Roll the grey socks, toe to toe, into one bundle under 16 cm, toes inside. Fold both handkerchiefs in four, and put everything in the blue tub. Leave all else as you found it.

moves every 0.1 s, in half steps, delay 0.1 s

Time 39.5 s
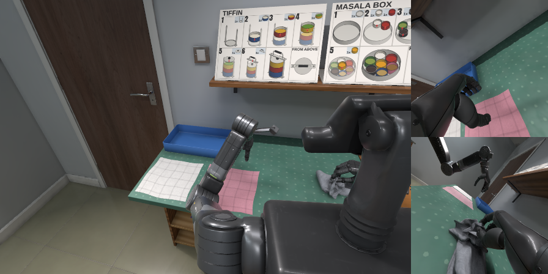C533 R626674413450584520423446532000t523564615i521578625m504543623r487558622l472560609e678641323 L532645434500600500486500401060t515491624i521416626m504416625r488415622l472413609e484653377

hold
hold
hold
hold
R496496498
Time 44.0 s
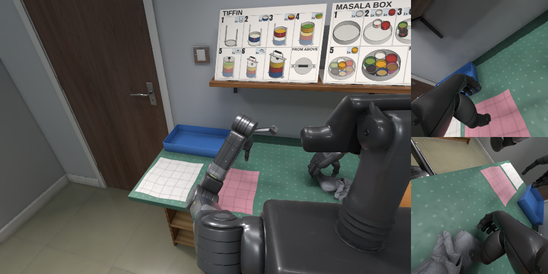C533 R612667415518598506402518502051t515514624i521579625m504579625r487580621l472582609e666625352 L532645434500600500486500401060t515491624i521416626m504416625r488415622l472413609e484653377

R529504450521524517500t500501500i500499500l500499500
R531518441524520515500t500507500i500496500m500497500
R530528437527516511500t500497500i500501500m499500500
R526538445522512507500
R518544459516508506500t500496500l500499500
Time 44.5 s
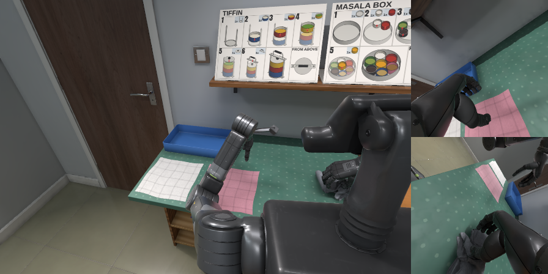C533 R618670404509597521402505520040t515520624i521575625m504576625r487578622l472580609e681627329 L532645434500600500486500401060t515491624i521416626m504416625r488415622l472413609e484653377

R509546477509504503500m500501500e512500461
R502540492
R499522498
R497508499
hold
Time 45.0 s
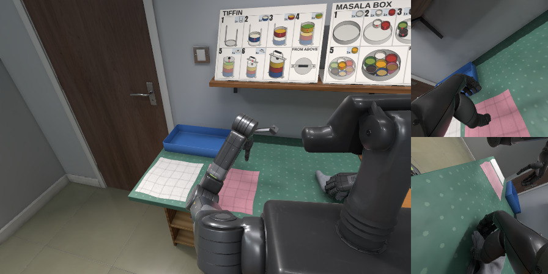C533 R620679399507595529403500524046t515517624i520576625m504578625r487578622l472580609e685628319 L532645434500600500486500401060t515491624i521416626m504416625r488415622l472413609e484652377

Ri501501501
hold
Ri501502501
hold
hold
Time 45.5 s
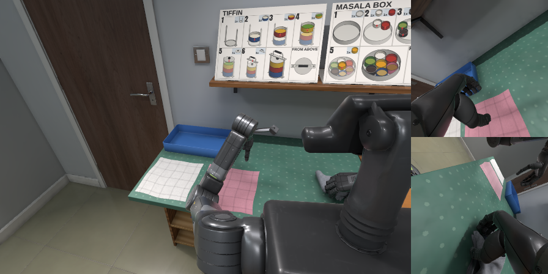C533 R620679399507595529403499524045t515516624i521576626m504578625r487578622l472580609e685628319 L532645434500600500486500401060t515491624i521416626m504416625r488415622l472413609e484652377

hold
Rt500505500i500495500m500495500r500495500l500496500
hold
Rt500505500i500494500m500495500r500495500l500496500
R502502499499500498500t500504500i500494500m500495500r500495500l500496500
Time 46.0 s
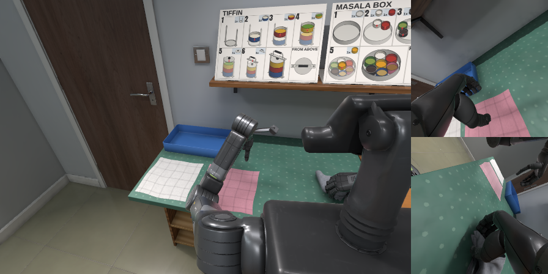C533 R620679399506595529403499524039t515520624i521575626m504573625r487573622l472576609e685628319 L532645434500600500486500401060t515491624i521416626m504416625r488415622l472413609e484652377

Rt500504500i500493500m500495500r500495500l500496500
Rt500504500i500492499m500495500r500495500l500496500
Rt500504500i500491499m500495500r500495500l500495500
Rt500504500i500491499m500495500r500495500l500495500
Rt500504500m500495500r500495500l500495500
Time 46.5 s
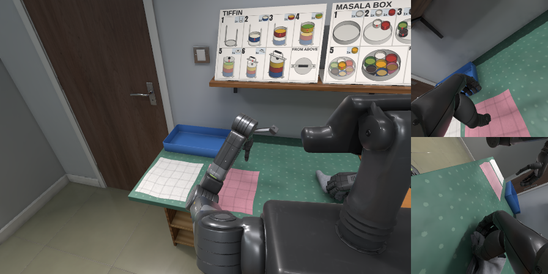C533 R620679399506596529403499524027t515526624i521570626m504566625r487566622l472569609e685628319 L532645434500600500486500401060t515491624i521416626m504416625r488415622l472413609e484652377

Rt500504500i500492499m500495500r500495500l500494500
Rt500505500i500493499m500495500r500495500l500494500
Rt500505500i500493500m500495500r500495500l501494500
Rt499505500i500494500m500495500r500496500l501495500
Rt499505500i500493499m500497500
